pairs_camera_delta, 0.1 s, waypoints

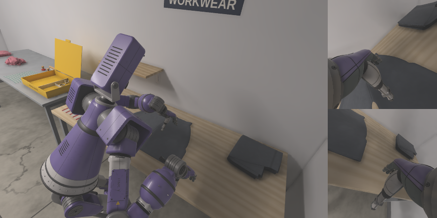R 89 369 870, -14 87 48, 75 -23 62, 96, tips 15 -12 123, 21 106 124, 4 106 125, -13 107 122. L 35 113 1109, -7 85 53, -76 29 -58, 96, tips 15 12 123, 21 -106 124, 4 -106 125, -13 -107 122. Base. Camera 1639, 7 -84 -53

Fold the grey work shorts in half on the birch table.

R: position x=+1 y=-10 z=+6 rotation rx=+1.6 ry=-8.5 rz=-5.4 grip=-35 thumb thumb_x=+0 thumb_y=+22 thumb_z=+1 index index_x=+0 index_y=-22 index_z=+1 middle middle_x=+0 middle_y=-23 middle_z=+0 ring ring_x=+0 ring_y=-23 ring_z=+0 | L: position x=+12 y=-8 z=+17 rotation rx=+1.7 ry=+4.5 rz=+3.5 grip=-35 thumb thumb_x=+0 thumb_y=-22 thumb_z=+1 index index_x=+0 index_y=+22 index_z=+1 middle middle_x=+0 middle_y=+23 middle_z=+0 ring ring_x=+0 ring_y=+23 ring_z=+0 | base forward=-1 left=+0 turn_left=+0.0
